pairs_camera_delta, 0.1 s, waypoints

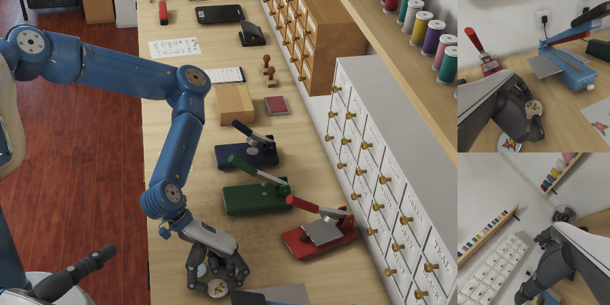R -161 210 889, 83 -29 47, 55 49 -67, 136, tips 21 -15 175, 30 148 177, 6 149 178, -18 150 173, -40 147 146. L -28 349 1411, 4 97 25, -99 6 -8, 28, tips 22 -33 157, 23 -100 158, 9 -63 92, -14 -60 82, -31 -59 74. Camera 1186, 1 -77 -64

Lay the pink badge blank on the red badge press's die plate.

R: position x=-1 y=-1 z=-1 rotation rx=+0.0 ry=+0.1 rz=-0.1 | L: position x=+9 y=-16 z=-3 rotation rx=-0.3 ry=+0.1 rz=-0.1 grip=-3 thumb thumb_x=+0 thumb_y=-2 thumb_z=-1 index index_x=+0 index_y=+2 index_z=-1 middle middle_x=+0 middle_y=+0 middle_z=+0 ring ring_x=+0 ring_y=+0 ring_z=+0 little little_x=+0 little_y=+0 little_z=+0
